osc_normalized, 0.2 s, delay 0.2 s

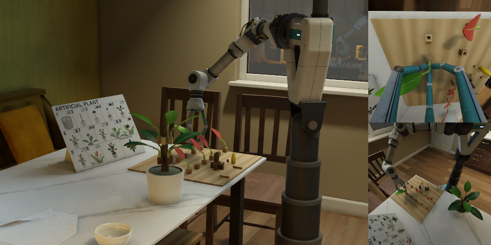R 301 -638 68, 7 23 -97, -42 89 18, 4, tips 0 -8 199, 8 5 199, -7 4 199. Base. Camera 656 1736 698, -13 -97 -22, -99 13 1

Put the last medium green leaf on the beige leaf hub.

[0.000, 0.002, 0.006, 0.000, 0.000, 0.000, 1.00, 0.000, 0.000, 0.000, 0.000, 0.000, 0.000, 0.000, 0.000, 0.000, 0.000, 0.000, 0.000]
